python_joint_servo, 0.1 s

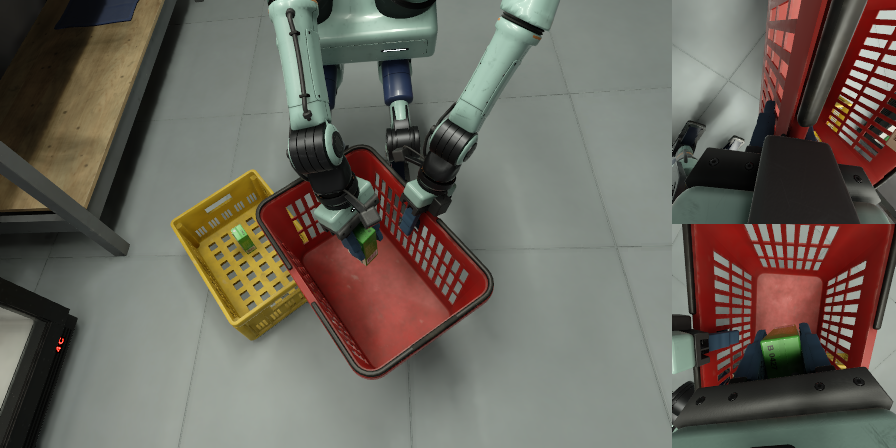R joints -39 57 -40 68 32 41 125, 523 26 508, 22 26 -94, 76 -65 0, 39. L joints 18 47 21 99 124 -16 -106, 425 117 389, 22 -30 -93, 53 -76 37, 24. Torso joints 9. Camera 862 75 1191, -48 -13 -87, -4 99 -13
right.servo_j([-0.680, 0.990, -0.697, 1.187, 0.556, 0.718, 2.179])
right.gripper.move(0.039)
left.servo_j([0.306, 0.817, 0.373, 1.734, 2.163, -0.284, -1.851])
left.gripper.move(0.024)
torso.move(0.009)

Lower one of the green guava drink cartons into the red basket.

right.servo_j([-0.667, 1.051, -0.688, 1.098, 0.564, 0.734, 2.209])
right.gripper.move(0.038)
left.servo_j([0.321, 0.807, 0.379, 1.753, 2.165, -0.252, -1.860])
left.gripper.move(0.000)
